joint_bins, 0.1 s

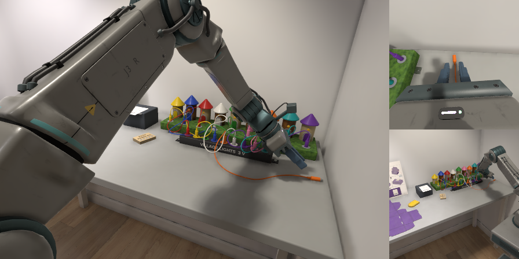R joints 9 53 -19 82 -52 43 -68, 611 -385 905, -4 -76 -65, -100 4 1, 22. Torso joints 510. Base. Camera -2 -196 1228, 90 19 -38, 22 -98 3

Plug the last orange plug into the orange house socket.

128 129 128 128 128 128 128 51 128 128 128 128
